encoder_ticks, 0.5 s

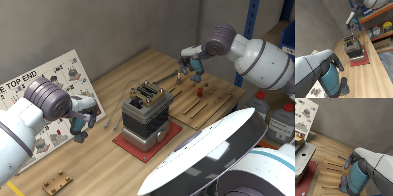R joints 38 79 22 120 68 -87 39, 616 -532 995, 1 1 -100, 97 -26 0, 11, tips 24 36 133, 26 81 135, 8 54 93. L joints 133 39 -76 119 91 -69 23, 617 -43 1047, 1 0 -100, -49 87 0, 12, tips 24 -35 134, 26 -81 136, 9 -54 93. Torso joints 288. Base. Camera -30 322 1786, 55 -53 -65, -70 -71 -1
2476,2951,2300,3415,2825,1055,2491,11,24,36,133,26,81,135,8,54,93,3565,2492,1188,3401,3078,1259,2306,12,24,-35,134,26,-81,136,9,-54,93,288,0,0,2048

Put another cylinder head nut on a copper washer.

2415,2891,2322,3331,2642,1017,2594,11,24,36,133,26,80,135,9,54,93,3565,2492,1187,3400,3079,1259,2305,12,24,-34,134,26,-81,136,9,-54,93,288,0,0,2048
